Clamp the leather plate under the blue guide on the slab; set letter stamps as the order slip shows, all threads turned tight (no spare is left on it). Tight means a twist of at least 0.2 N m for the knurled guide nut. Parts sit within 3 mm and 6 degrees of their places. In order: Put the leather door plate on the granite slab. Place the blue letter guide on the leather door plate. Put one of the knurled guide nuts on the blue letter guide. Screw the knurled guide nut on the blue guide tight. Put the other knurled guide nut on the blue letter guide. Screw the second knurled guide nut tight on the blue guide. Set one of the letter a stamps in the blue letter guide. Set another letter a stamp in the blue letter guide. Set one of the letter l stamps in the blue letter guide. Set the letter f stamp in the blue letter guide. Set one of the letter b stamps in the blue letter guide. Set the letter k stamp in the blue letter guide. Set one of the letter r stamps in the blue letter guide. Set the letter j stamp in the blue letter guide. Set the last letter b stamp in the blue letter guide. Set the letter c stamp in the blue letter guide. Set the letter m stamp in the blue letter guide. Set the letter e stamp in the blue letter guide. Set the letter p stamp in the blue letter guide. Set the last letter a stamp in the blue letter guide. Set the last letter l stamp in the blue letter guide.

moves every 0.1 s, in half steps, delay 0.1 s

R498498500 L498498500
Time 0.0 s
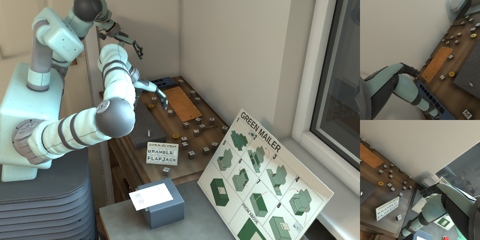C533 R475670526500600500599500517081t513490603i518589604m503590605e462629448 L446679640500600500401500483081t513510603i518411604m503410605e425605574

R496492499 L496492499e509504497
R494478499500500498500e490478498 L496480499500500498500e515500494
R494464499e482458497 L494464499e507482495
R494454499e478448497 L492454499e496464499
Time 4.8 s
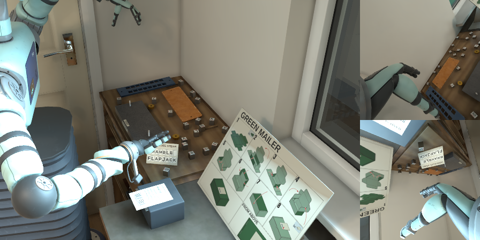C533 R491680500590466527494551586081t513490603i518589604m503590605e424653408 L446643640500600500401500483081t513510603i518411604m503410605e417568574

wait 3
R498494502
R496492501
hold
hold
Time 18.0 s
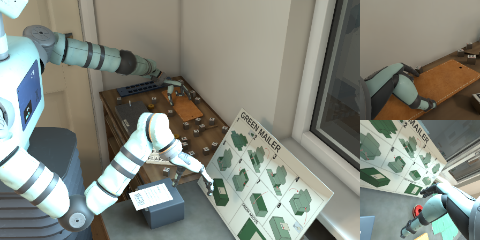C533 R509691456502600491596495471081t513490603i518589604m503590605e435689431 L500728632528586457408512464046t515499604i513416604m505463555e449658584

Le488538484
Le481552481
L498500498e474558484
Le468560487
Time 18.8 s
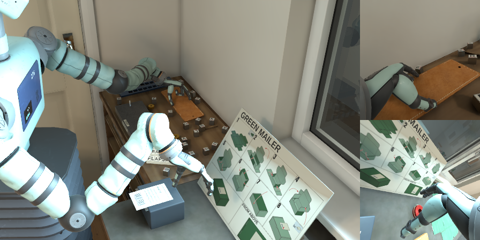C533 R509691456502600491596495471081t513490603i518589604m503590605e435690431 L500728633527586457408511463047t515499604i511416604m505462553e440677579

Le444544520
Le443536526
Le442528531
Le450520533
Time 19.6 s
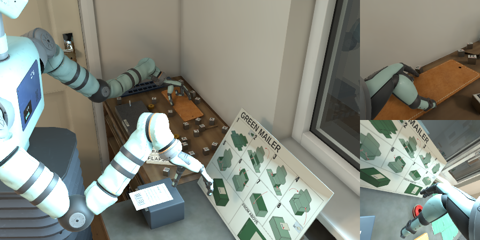C533 R509691456502600491596495471081t513490603i518589604m503590605e435689431 L500728633528586457408512463047t515498604i512416604m505462553e422689587

L501480496
L499460496
L490446488
L477444476500500502500
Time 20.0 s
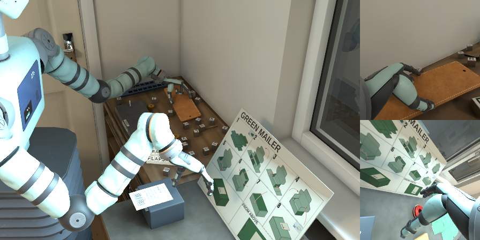C533 R509691456502600490596495471081t513490603i518589604m503590605e435689431 L500724632528586457408512463046t510498604i518416604m505462553e422689586

L458454459499500504500t505468493
L440468444499500504500
L433476435497500504500t507468493i498543494
L432478433495500505500e444538455
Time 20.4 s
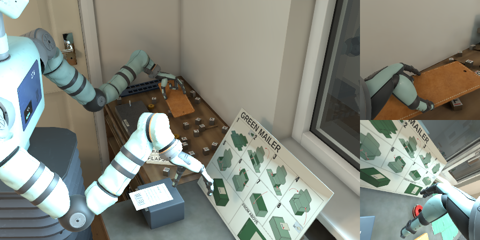C533 R509691456502600490596495471081t513490603i518589604m503590605e435690431 L491715624526587458408510463046t510498604i518416604m505462553e417696578

L431480435497500506500t506468493e421536477
L431480435497500506500e400532494
L430480432495500505500e392524507
L430484432495500503500e386516515
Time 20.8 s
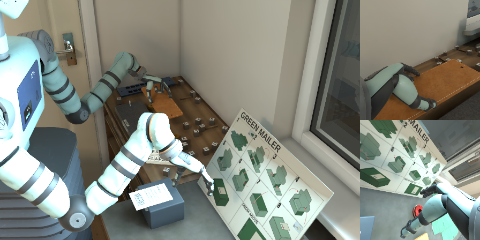C533 R509691456502600491596495471081t513490603i518589604m503590605e435689431 L477711609523587457408506461047t516499604i515416604m505462553e400704571

L432490433495500503500e386506517
L437496435495500505500e392496517
L451502450e414490517
L466504468e441490515
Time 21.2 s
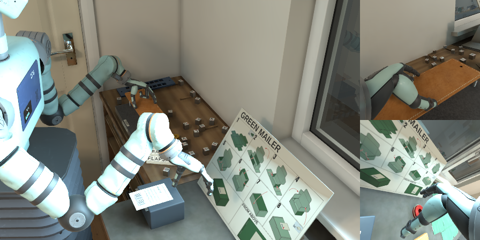C533 R509691456502600491596495471081t513490603i518589604m503590605e435689431 L463710595521587455408502460047t517499604i514416604m505462553e376706573

L482502485498502502500e472494510
Le493498505
hold
hold
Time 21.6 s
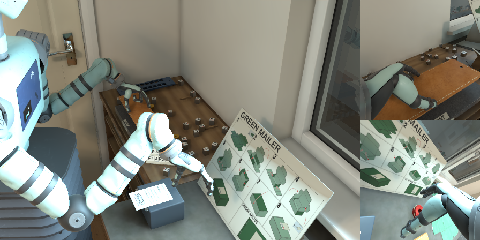C533 R509691456502600491596495471081t513490603i518589604m503590605e435689431 L459711590520587454408500461047t517498604i514416604m505462553e368704575

hold
hold
Lt499468493i501544494
hold
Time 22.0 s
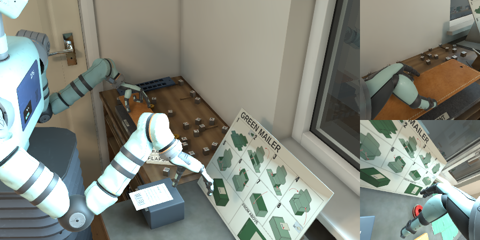C533 R509691456502600491596495471081t513490603i518589604m503590605e435689431 L458711591519587454408500461047t517498604i514416604m505462553e368704575

hold
hold
L496508499498504498500e491498505
L494518499496506497500e484494510
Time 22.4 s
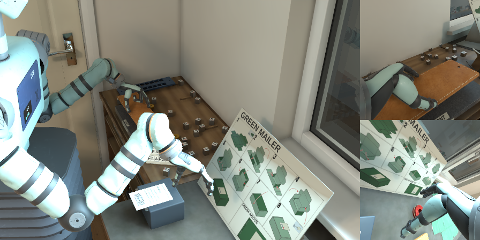C533 R509691456502600491596495471081t513490603i518589604m503590605e435689431 L459711591519586454408500461047t517499604i511416604m505462553e368704575

L496518499t497468493i505545494e486494510
L498514500498502500500e491496509
L498512500500502500500e493498503
L498510500
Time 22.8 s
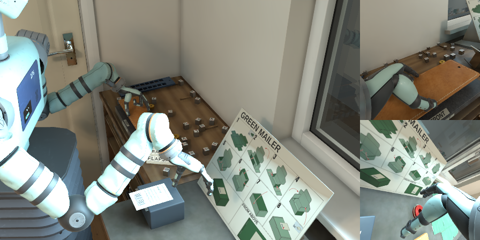C533 R509691456502600491596495471081t513490603i518589604m503590605e435689431 L458715591519585451407500464047t517499604i511416604m505462553e365703577

L498510498
Lt495469493i505545494
hold
hold
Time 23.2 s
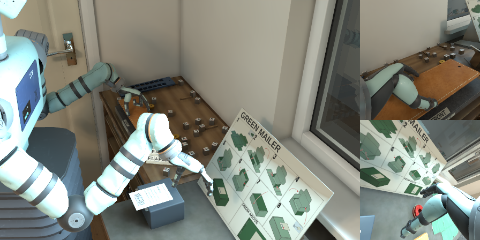C533 R509691456502600491596495471081t513490603i518589604m503590605e435689430 L458715591519586452407501464047t518499604i513416604m505462553e365703577

hold
Lt495469494
hold
hold
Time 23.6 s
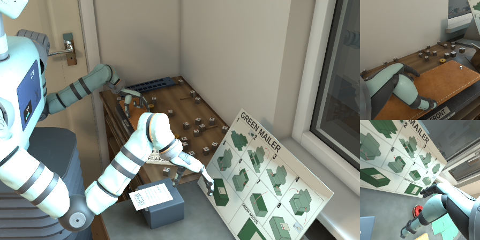C533 R509691456502600491596495471081t513490603i518589604m503590605e436689431 L458717591519586452407500463047t516499604i514417604m505462553e364703576

L498506498498502498500
L498518498e490498500
L498520498498502498500e487494508
L496514499t495468493e489496508
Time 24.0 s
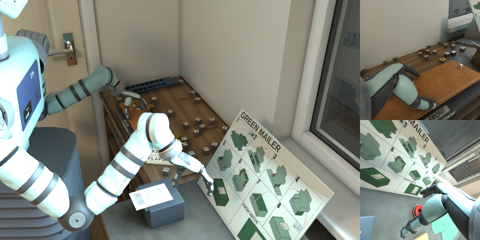C533 R509691456502600491596495471081t513490603i518589604m503590605e435689431 L458720591520585451407501463047t516499604i514417604m505462553e363703575

L496508499e495498507
Le499498506
hold
hold
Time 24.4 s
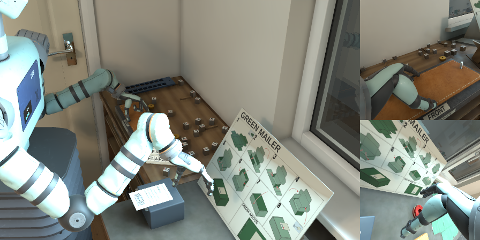C533 R509691456502600491596495471081t513490603i518589604m503590605e435689431 L458722591521585451407501463047t516499604i514417604m505462553e362703576

Lt490482498i501525501
Lt481508498i500486496
Lt480512496i501483494
Lt482513495i503483494
Lt485518491i502487493
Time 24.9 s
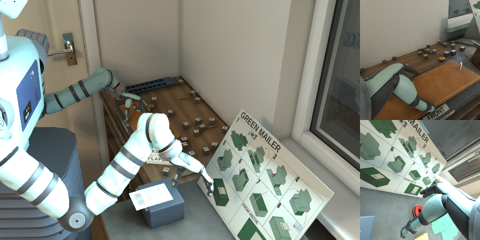C533 R509691456502600491596495471081t513490603i518589604m503590605e435689431 L458721590520585451407501463059t507505604i514405601m505462553e362702576

Lt491517490i500489493
Lt495515491i499493495
Lt503510494i499497498
Lt502503498i501500500
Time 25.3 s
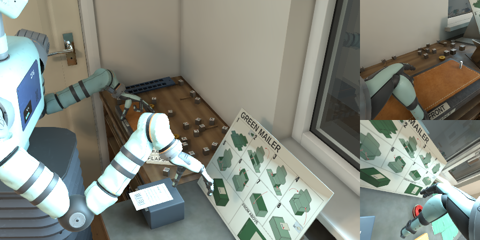C533 R509691456502600490596495471081t513490603i518589604m503590605e435689431 L458722591520585451407501464081t497524594i515393594m505462553e362702577

Lt497494503i503501501
Lt494489505i504501501
Lt494489504
L500494498t498491503
